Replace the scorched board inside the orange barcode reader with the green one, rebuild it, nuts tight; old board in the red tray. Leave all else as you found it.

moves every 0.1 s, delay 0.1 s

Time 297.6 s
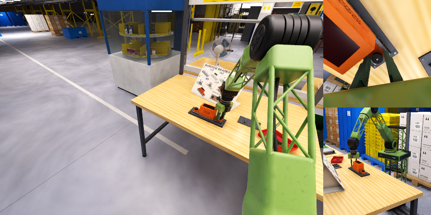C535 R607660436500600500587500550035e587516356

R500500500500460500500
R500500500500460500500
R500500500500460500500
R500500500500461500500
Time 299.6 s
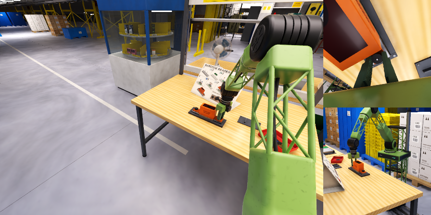C535 R607660436500600500586500550025e587516356

R500500499500540500500
R500500500500540500500
R500500500500540500500
R500500500500540500500
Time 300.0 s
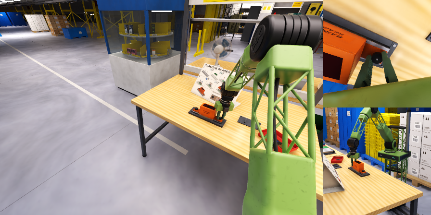C535 R607660436500600500600500491025e587516356

R500500500500540500500
R500500500500540500500
R500500500500540500500
R500500500500540500500
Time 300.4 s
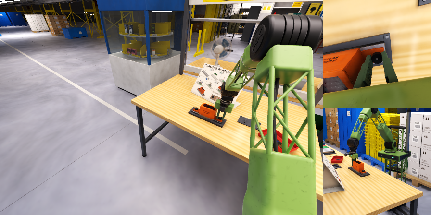C535 R607660436500600500577500436025e587516356

R499500500500540500500
R499500500500540500500
R500500500500540500500
R500500500500540500500
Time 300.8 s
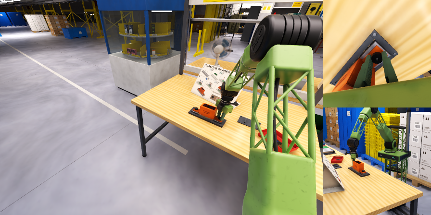C535 R607660436500600500526500403025e587516356

R500500500500541500500
R499500500500539500500
R499500500500526500500
hold
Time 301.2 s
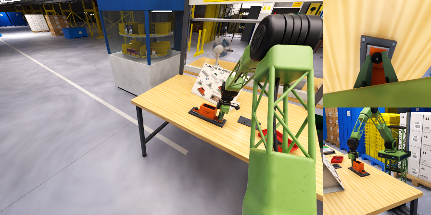C535 R607660436500600500471500404025e587516356

hold
hold
R500500501500515500500
R500500501500529500500
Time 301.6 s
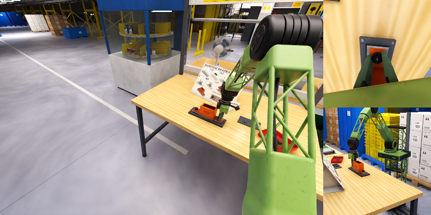C535 R607660436500600500465500406025e587516356

R500500501500534500500
R500500501500532500500
R501500500500521500500
R501500500500509500500
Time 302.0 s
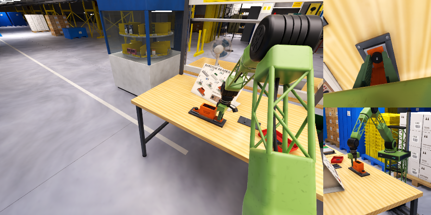C535 R606660436500600500429500429027e587516356

hold
hold
R500500500500502500511
hold
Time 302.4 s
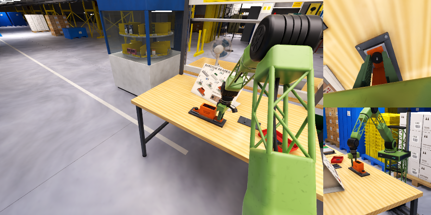C535 R606660436500600500427500432027e587516356

hold
hold
R500498500
R500494500
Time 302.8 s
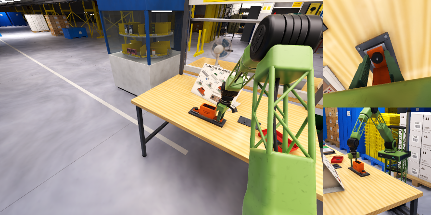C535 R606660436500600500426500433038e587516356

R500487500
R500479500
R500470500
R500462501
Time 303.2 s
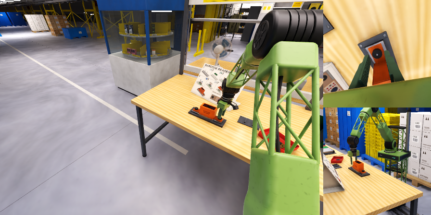C535 R606653436500600500426499433038e586513353

R500458500
R500459500
R500462500
R500467500
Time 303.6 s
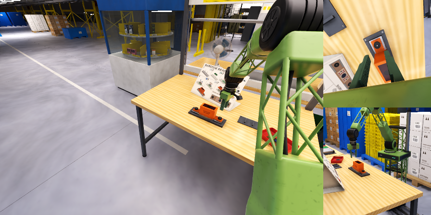C535 R607635436500600500426500433038e584506346

R500476500
R500486500
R500493500
R500496500
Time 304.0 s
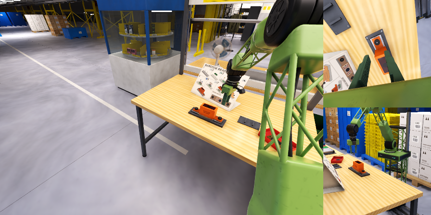C535 R606626436500600500426500433038e583502341

hold
hold
hold
hold
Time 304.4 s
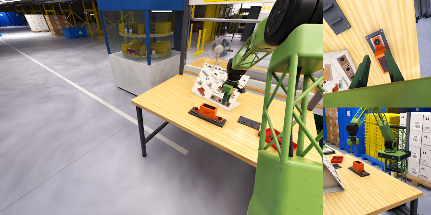C535 R607625436500600500426500433038e583502341

hold
hold
hold
hold
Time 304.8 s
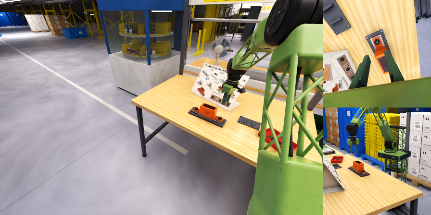C535 R607625436500600500426500433038e583502341

done
